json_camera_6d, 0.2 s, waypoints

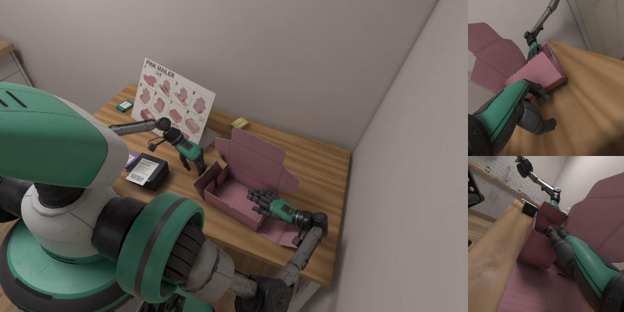R 109 231 1048, -51 42 75, -62 -78 2, 29, tips 55 104 74, 27 143 97, 5 153 102, -18 145 97, -40 123 85. L -160 57 1128, 10 72 68, -88 -25 40, 42, tips 15 -19 125, 24 -76 126, 6 -74 125, -10 -40 66, -22 -39 60. Base. Camera 937, 6 -67 -74
{"right": {"position": [0.109, 0.231, 1.048], "rotation": [-0.598, 0.458, -0.657, -0.622, -0.783, 0.021], "gripper": 0.029, "thumb": [0.055, 0.104, 0.074], "index": [0.027, 0.143, 0.097], "middle": [0.005, 0.153, 0.102], "ring": [-0.018, 0.145, 0.097], "little": [-0.040, 0.123, 0.085]}, "left": {"position": [-0.160, 0.057, 1.128], "rotation": [-0.458, 0.645, -0.611, -0.883, -0.250, 0.397], "gripper": 0.042, "thumb": [0.015, -0.019, 0.125], "index": [0.024, -0.076, 0.126], "middle": [0.006, -0.074, 0.125], "ring": [-0.010, -0.040, 0.066], "little": [-0.022, -0.039, 0.060]}, "base": [0.000, 0.000, 0.000]}

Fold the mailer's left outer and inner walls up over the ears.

{"right": {"position": [0.106, 0.242, 1.056], "rotation": [-0.592, 0.427, -0.683, -0.619, -0.784, 0.046], "gripper": 0.031, "thumb": [0.060, 0.102, 0.075], "index": [0.027, 0.143, 0.097], "middle": [0.005, 0.153, 0.102], "ring": [-0.017, 0.145, 0.097], "little": [-0.042, 0.117, 0.091]}, "left": {"position": [-0.148, 0.062, 1.125], "rotation": [-0.457, 0.641, -0.617, -0.874, -0.195, 0.446], "gripper": 0.040, "thumb": [0.015, -0.018, 0.125], "index": [0.024, -0.074, 0.126], "middle": [0.006, -0.073, 0.126], "ring": [-0.010, -0.040, 0.067], "little": [-0.021, -0.039, 0.060]}, "base": [0.000, 0.000, 0.000]}
